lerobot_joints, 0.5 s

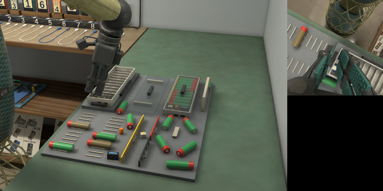R joints 139 19 55 117 -35 -70 55, 505 29 90, -28 -6 -96, -19 98 0, 20. Torso joints 459. Camera 879 -876 541, -22 87 -44, 97 25 1
{"j1.pos": 139.1, "j2.pos": 18.8, "j3.pos": 54.8, "j4.pos": 116.9, "j5.pos": -34.7, "j6.pos": -70.1, "j7.pos": 55.0, "grip.pos": 18, "t1.pos": 458.7}

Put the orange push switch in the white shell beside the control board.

{"j1.pos": 135.1, "j2.pos": 23.1, "j3.pos": 60.0, "j4.pos": 117.9, "j5.pos": -50.6, "j6.pos": -76.5, "j7.pos": 22.0, "grip.pos": 18, "t1.pos": 459.1}
